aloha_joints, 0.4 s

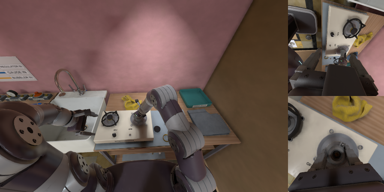R joints -22 39 15 98 69 8 95, 510 23 125, 33 27 -90, 64 -77 0, 57. L joints 38 0 -6 138 34 51 29, 319 268 331, 30 -32 -90, 95 3 30, 94. Torso joints 743. Base. Camera 24 -3 823, 72 -4 -69, -5 -100 0
[0.659, -0.006, -0.102, 2.402, 0.588, 0.892, 0.504, 1.00, -0.381, 0.685, 0.267, 1.715, 1.204, 0.138, 1.656, 0.61, 0.743, 0.000, 0.000, 0.000]

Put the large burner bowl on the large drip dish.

[0.658, -0.005, -0.101, 2.401, 0.588, 0.891, 0.506, 1.00, -0.380, 0.674, 0.320, 1.680, 1.245, 0.136, 1.615, 0.57, 0.743, 0.000, 0.000, 0.000]
